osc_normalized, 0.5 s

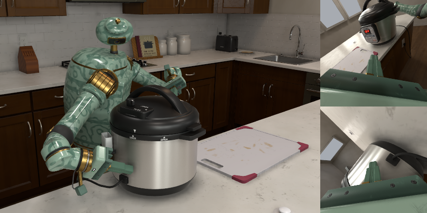R 268 -707 1016, 85 39 -36, -51 43 -75, 0. L 378 -139 1089, 8 -96 -28, -83 10 -55, 0. Camera 430 -1644 1492, -7 96 -28, 100 8 1

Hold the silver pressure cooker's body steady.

[0.066, 0.041, 0.001, 0.000, -0.004, 0.019, 0.91, 0.015, 0.028, 0.000, -0.005, 0.004, 0.000, 0.99]
